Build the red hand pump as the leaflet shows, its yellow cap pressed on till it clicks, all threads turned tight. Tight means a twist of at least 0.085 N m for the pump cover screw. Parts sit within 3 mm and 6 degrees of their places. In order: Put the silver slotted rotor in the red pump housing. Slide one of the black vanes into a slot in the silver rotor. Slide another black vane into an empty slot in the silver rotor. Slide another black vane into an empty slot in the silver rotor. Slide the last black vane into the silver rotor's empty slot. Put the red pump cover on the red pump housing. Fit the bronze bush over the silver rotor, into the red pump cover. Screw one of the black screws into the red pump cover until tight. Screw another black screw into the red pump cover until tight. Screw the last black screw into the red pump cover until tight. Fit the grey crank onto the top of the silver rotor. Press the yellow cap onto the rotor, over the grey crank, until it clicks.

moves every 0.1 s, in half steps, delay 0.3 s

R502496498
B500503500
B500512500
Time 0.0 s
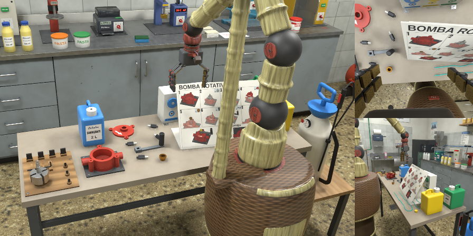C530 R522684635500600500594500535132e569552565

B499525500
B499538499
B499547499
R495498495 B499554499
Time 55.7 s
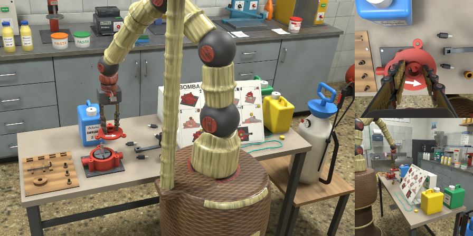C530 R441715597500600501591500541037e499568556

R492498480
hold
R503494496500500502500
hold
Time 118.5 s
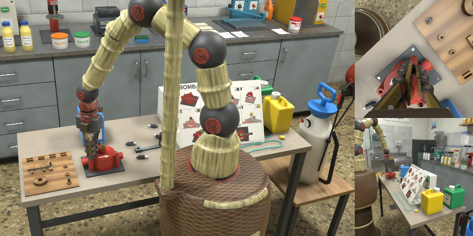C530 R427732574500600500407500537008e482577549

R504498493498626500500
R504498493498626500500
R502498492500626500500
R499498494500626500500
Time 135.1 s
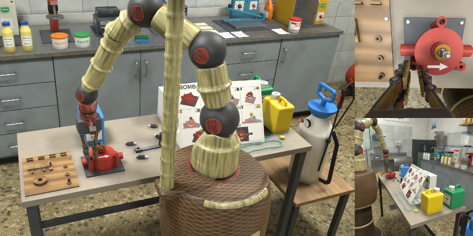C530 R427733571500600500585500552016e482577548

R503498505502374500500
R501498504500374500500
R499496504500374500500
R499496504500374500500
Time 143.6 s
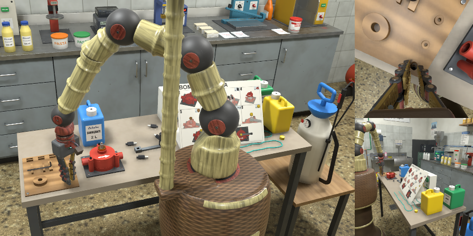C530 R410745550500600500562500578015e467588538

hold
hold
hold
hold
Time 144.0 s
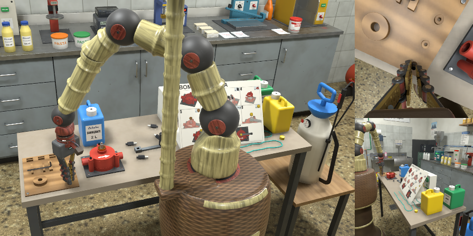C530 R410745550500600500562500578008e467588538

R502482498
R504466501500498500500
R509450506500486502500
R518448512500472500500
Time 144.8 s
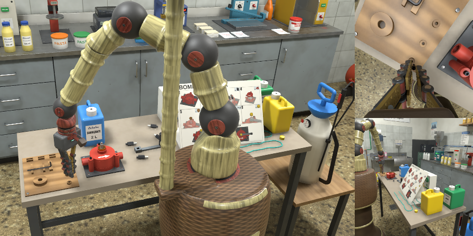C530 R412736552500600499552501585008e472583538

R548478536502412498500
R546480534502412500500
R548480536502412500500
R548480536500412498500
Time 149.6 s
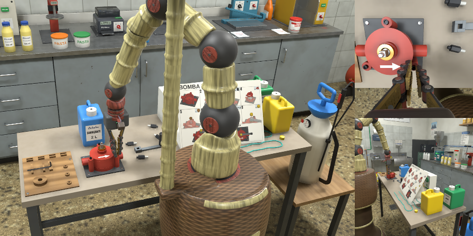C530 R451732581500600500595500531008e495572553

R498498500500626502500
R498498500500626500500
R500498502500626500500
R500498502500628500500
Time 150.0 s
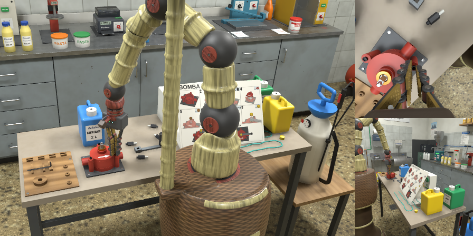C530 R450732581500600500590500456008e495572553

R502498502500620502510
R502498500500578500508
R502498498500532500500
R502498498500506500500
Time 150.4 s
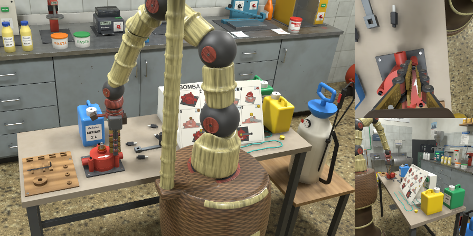C530 R450732582501600500514500401008e494572553

hold
hold
R502498498
hold
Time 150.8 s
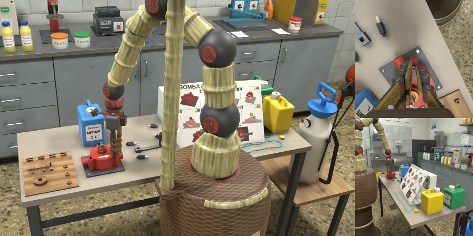C530 R450732582500600500489500401012e494572554

hold
R503498496500450500500
R503498495500402500500
R504498493500374500500
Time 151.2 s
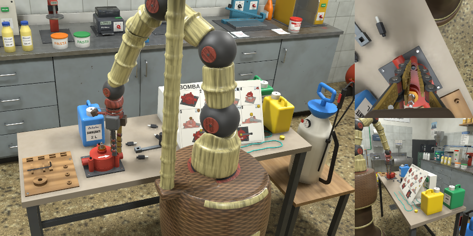C530 R450732582500600500490500401015e494572554

R503496495500374500500
R505494495500374500500
R507496495500374500500
R509496498500372500500
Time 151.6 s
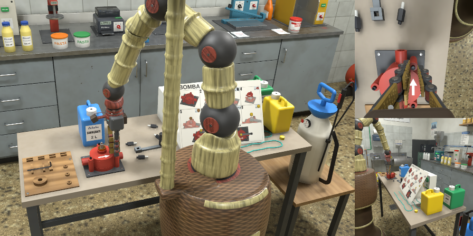C530 R450732581501600500551500414016e494572553

R509496498500372500500
R508496500500374500500
R508498500500374500500
R508498502500374500500
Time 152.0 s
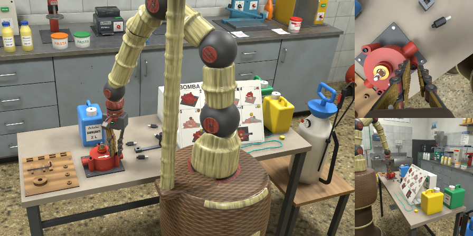C530 R451732581500600500599500484016e495572553

R507496504500372500500
R507496504500372500500
R505496503500374500500
R505498505500374498500
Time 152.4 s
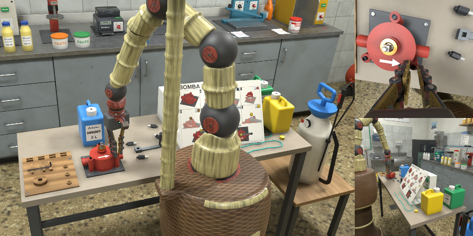C530 R452732581500600500576500565016e495572553

R503496505500374498500
R501496504500374500500
R499496504500374500500
R499496504500372500500
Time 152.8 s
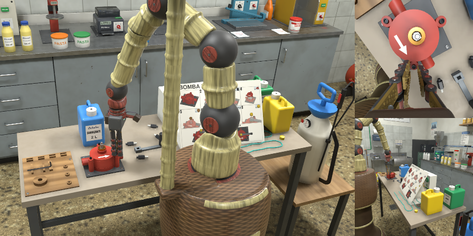C530 R453732582500600500499500600016e496571554

R497496504500372500500
R495496503500374500500
R496496501500374500500
R496496499500374500500
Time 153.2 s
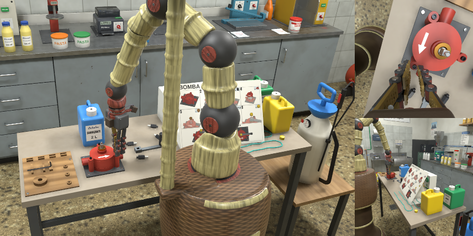C530 R452732583501600500422501563016e495572554

R496496499500380502484
R498498498500422502500
R502498498500466500500
hold
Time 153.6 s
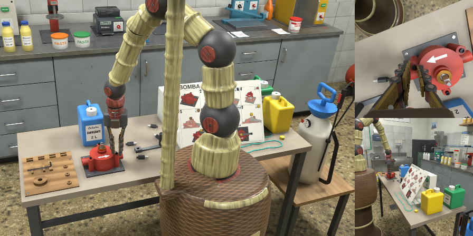C530 R451732583501600500402501482016e495572555

hold
hold
hold
hold
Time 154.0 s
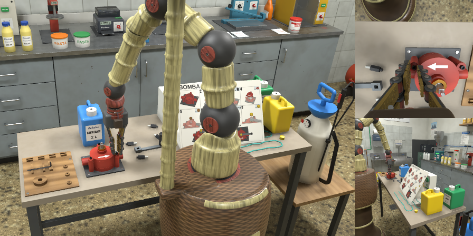C530 R451732583501600500409501458012e494572555

hold
hold
hold
hold
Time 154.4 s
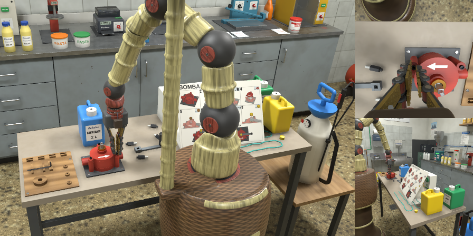C530 R450732583501600500409500458008e494572555

R506498499500550500500
R508498500500598500500
R510498500500624500500
R511498498500626500500
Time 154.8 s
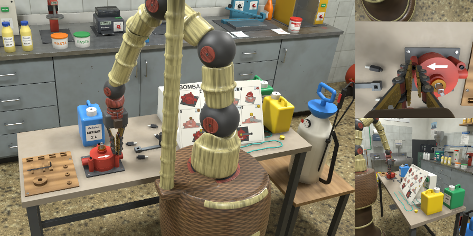C530 R450732583500600500409500459008e494572555

R511498498500628500500
R509498496500628500500
R509498496500626500500
R507498493500626500500
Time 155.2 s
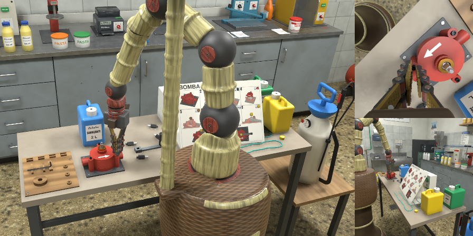C530 R451732583500600500409500541008e495572555

R506498493500626500500
R506498493500628500500
R504498493500628500500
R504498493500626500500
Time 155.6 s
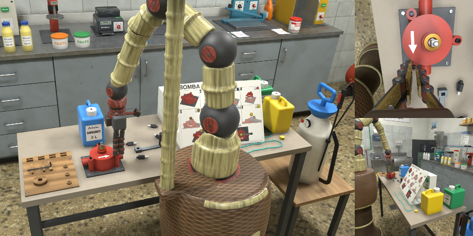C530 R452732582500600500473500596008e495572554

R502498492498626500500
R501498494498626500500
R499498494500628500500
R499498496500628500500
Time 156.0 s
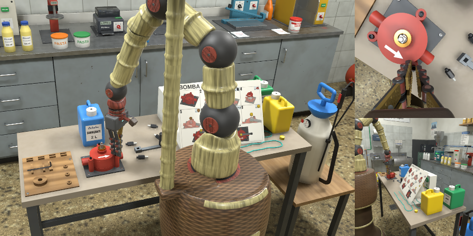C530 R452732581500600501556500583008e495571553

R498498498500626502500
R498498498500626502500
R498498500500626500500
R498498502500628500500
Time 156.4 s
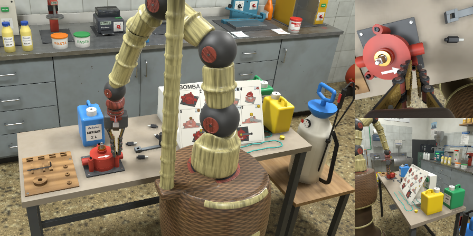C530 R451732581500600500600500509008e495572553

R500498502500628500500
R500498502500626500500
R501498504500626500500
R501498504502618500510
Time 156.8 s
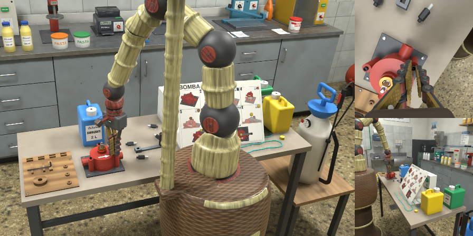C530 R450732581500600500571500430008e494572553

R502496502502578500508
R502496500500534500500
hold
hold
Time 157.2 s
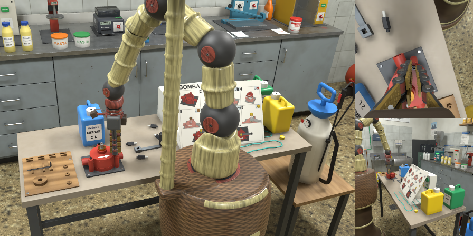C530 R450732582500600500497500400008e494572554

R502496498
hold
hold
hold
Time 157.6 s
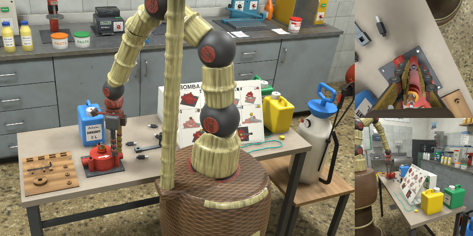C530 R450732582500600500490500401018e494572554

hold
R503498496502452500500
R503498495500402500500
R504496493500374500500
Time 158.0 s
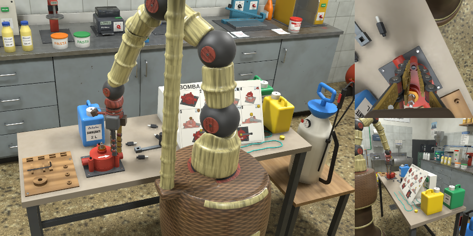C530 R450732582500600500490500401016e494572554

R505496495500374500500
R507496493500374500500
R507496495500372500500
R507496497500372500500
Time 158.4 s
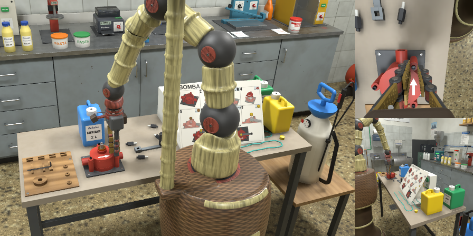C530 R450732582501600500541500409016e494572554

R509496498500372500500
R511498498500374500500
R508496500500374500500
R508498502500372500500
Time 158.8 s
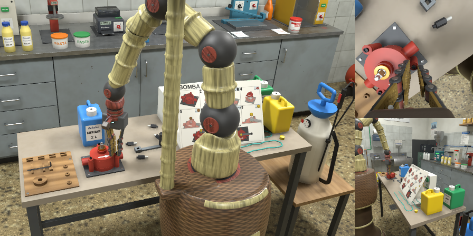C530 R451732581500600500596500474016e494572553

R507496504500372500500
R507498504500372498500
R505496503500374498500
R503496505500374500500
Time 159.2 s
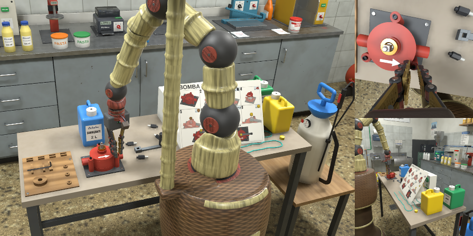C530 R452732581500600500575500566016e495571553

R503496505500374500500
R501496506500372500500
R499496504500372500500
R499496504500372500500
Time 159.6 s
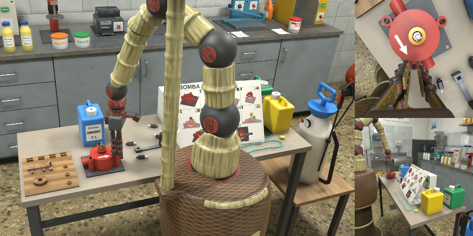C530 R452732582500600500498500600016e495571554

R500498502500374500500
R498498502500374500500
R496496501500372500500
R494496499500372500500
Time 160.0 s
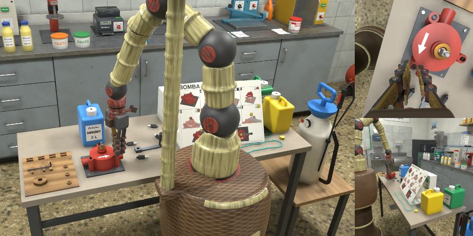C530 R452732583500600500422501562016e495572555

R496496499500380502484
R498498498500422502500
R502498498
R502498498502494500500
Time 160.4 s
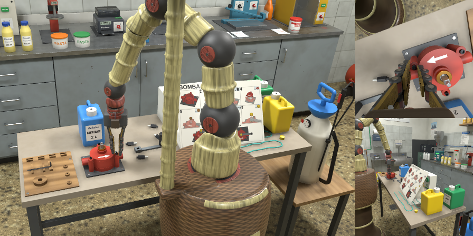C530 R451732583501600500402501480016e494572555

hold
R502498498500500500500
hold
hold
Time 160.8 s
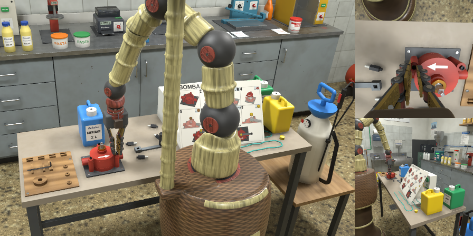C530 R450732583500600500410500457009e494572555

hold
hold
hold
hold
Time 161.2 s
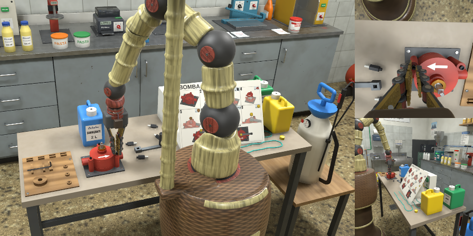C530 R450732583500600500410500457008e494572555

R506498499500548500500
R508498500500598500500
R511498498500626500500
R511498498500626500500
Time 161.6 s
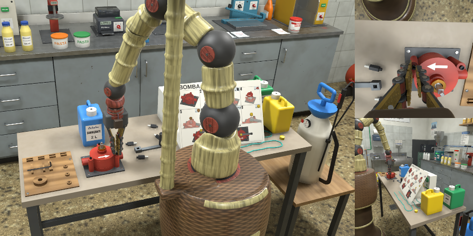C530 R450732583500600500409500458008e494572555

R509498496500626500500
R509498496500626500500
R507498493500626500500
R507498493500628500500
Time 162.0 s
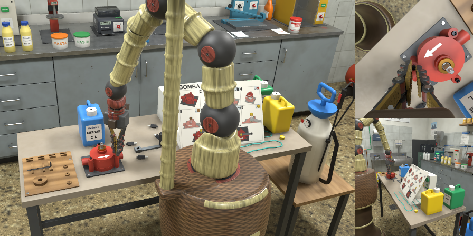C530 R451732583500600500408500540008e495572555

R506498493500628500500
R504498493500628500500
R504498493500626502500
R502498492500626502500
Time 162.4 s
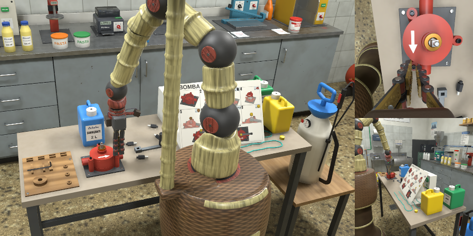C530 R452732583500600501472500596008e495572554

R501498494500626502500
R499498494498628500500
R499498496498628502500
R499498496500628502500
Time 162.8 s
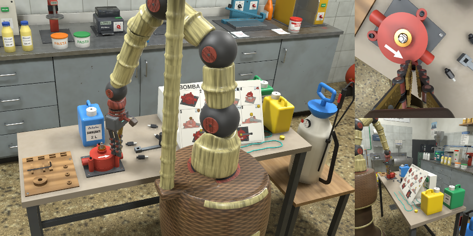C530 R452732581500600501556499583008e495571553

R498498498500626500500
R498498500500628500500
R498498500500628500500
R498498502500628500500
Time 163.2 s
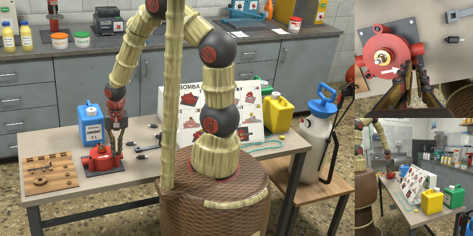C530 R451732581500600500598500521008e495572553

R500498502500626500500
R501498504500628502500
R501498504502628500500
R503498505502620500510
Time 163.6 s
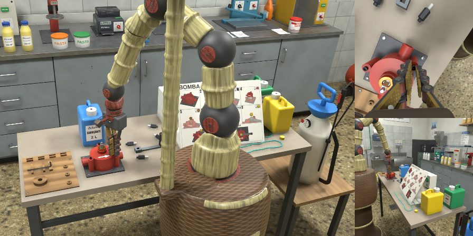C530 R450732581501600500572499430008e494572553

R504496503500578500508
R504496501500534500500
hold
hold
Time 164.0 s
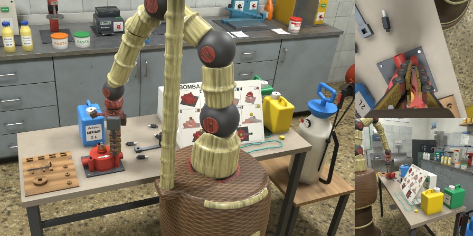C530 R449733582500600500496500400008e494572554

hold
hold
hold
hold
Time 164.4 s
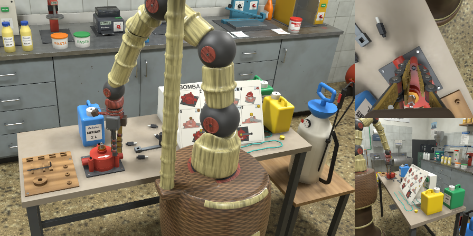C530 R450732582500600500490500401016e494572554

R503496496500452500500
R503496495500402500500
R504496493500376500500
R506496493500374500500
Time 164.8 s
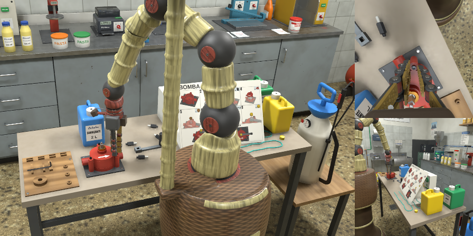C530 R450732582500600500490500401016e494572554

R506496493500374500500
R507496495500374500500
R507498497500374500500
R509498498500374500500
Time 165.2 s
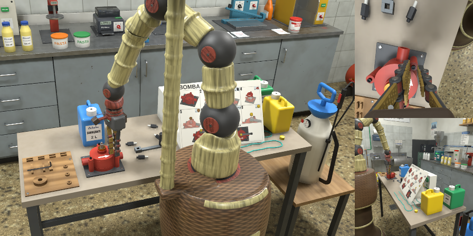C530 R450732581501600500568500427016e494572553

R510496500500374500500
R510496500500374500500
R508496502500374500500
R508498502500374500500
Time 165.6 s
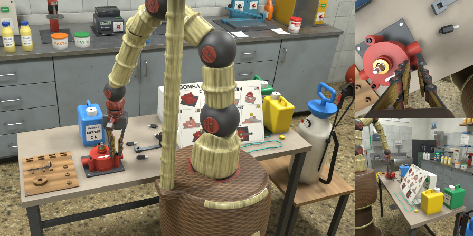C530 R451733581500600500600500505016e494572553

R505496503500374500500
R505498503500374498500
R503496505500374498500
R503498505500374500500
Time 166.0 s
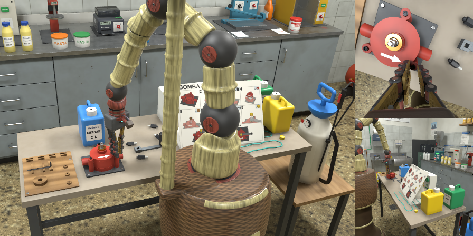C530 R452732581500600500561500579016e495571553

R501496506500374500500
R501496504500374500500
R499496504500374500500
R499496504500374500500
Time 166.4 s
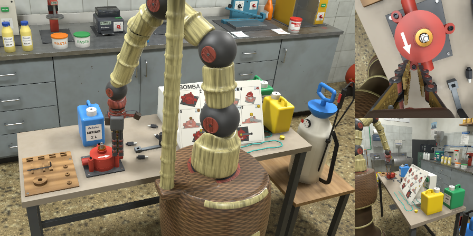C530 R452732582500600500479500598016e495572554

R498496502500374500500
R496496501500374500500
R496498499500374500500
R496498499500382502484
